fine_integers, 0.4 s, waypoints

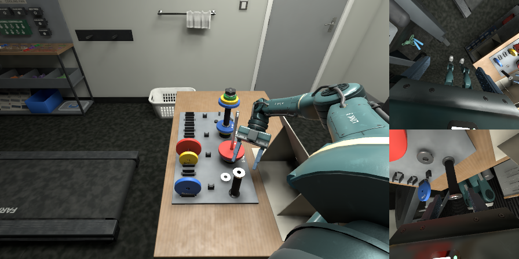R 361 -460 144, -31 68 -66, -91 -41 1, 64. L 547 180 496, 0 0 -100, 0 -100 0, 110. Base. Head -36 39. Camera 99 -51 658, 63 -46 -63, -59 -81 0
36138,-45958,14424,-21153,13725,9579,6355,54700,17962,49593,31414,-5,0,11000,0,0,0,-6326,6765

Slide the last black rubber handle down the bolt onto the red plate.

36237,-46047,12766,-21127,13794,9439,6355,54691,17964,49595,31415,-7,-9,11000,-18,-17,1,-6331,6766
